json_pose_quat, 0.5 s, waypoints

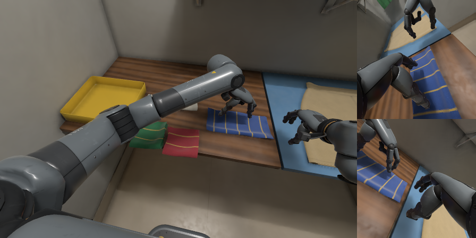R 524 -306 85, 19 4 -98, 98 -1 19, 65, tips 16 6 124, 27 87 125, 6 88 125, -13 41 67. L 593 -127 61, -3 3 -100, -25 97 4, 96, tips 16 13 122, 29 -103 125, 6 -107 124, -13 -40 67. Base. Head 11 50. Camera 125 15 546, 62 13 -77, 20 -98 0
{"right": {"position": [0.524, -0.306, 0.085], "rotation": [0.053, 0.704, 0.703, 0.081], "gripper": 0.065, "thumb": [0.016, 0.006, 0.124], "index": [0.027, 0.087, 0.125], "middle": [0.006, 0.088, 0.125], "ring": [-0.013, 0.041, 0.067]}, "left": {"position": [0.593, -0.127, 0.061], "rotation": [0.012, 0.125, -0.992, -0.017], "gripper": 0.096, "thumb": [0.016, 0.013, 0.122], "index": [0.029, -0.103, 0.125], "middle": [0.006, -0.107, 0.124], "ring": [-0.013, -0.040, 0.067]}, "base": [0.000, 0.000, 0.000], "head": [0.199, 0.881]}

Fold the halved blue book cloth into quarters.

{"right": {"position": [0.500, -0.312, 0.075], "rotation": [0.087, 0.696, 0.702, 0.120], "thumb": [0.017, 0.006, 0.124], "index": [0.028, 0.088, 0.125], "ring": [-0.013, 0.040, 0.066]}, "left": {"position": [0.586, -0.144, 0.041], "rotation": [0.004, 0.016, -1.000, 0.006], "thumb": [0.017, 0.013, 0.122], "index": [0.029, -0.106, 0.124], "ring": [-0.013, -0.041, 0.067]}, "base": [0.000, 0.000, -0.001]}
